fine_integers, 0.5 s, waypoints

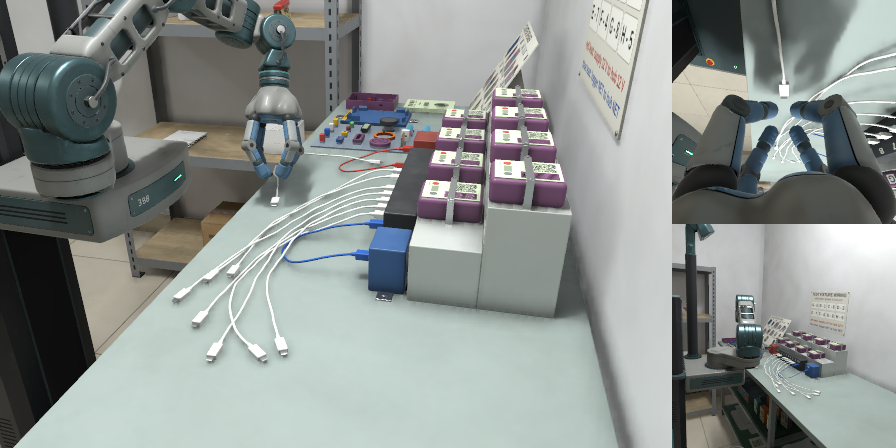R 319 209 872, 10 -41 -91, 84 -46 30, 29, tips 0 -24 157, 24 0 157, 0 24 157, -25 0 158. Base. Camera 743 -795 1276, -26 86 -44, 96 28 -1
31881,20852,87222,23750,13267,-1622,2890,0,-2380,15745,2423,0,15732,0,2410,15741,-2478,0,15787,0,0,0

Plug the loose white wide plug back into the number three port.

32003,20753,82834,23474,13718,-2346,2912,0,-2362,15820,2396,0,15707,0,2395,15785,-2454,0,15776,1,0,-2
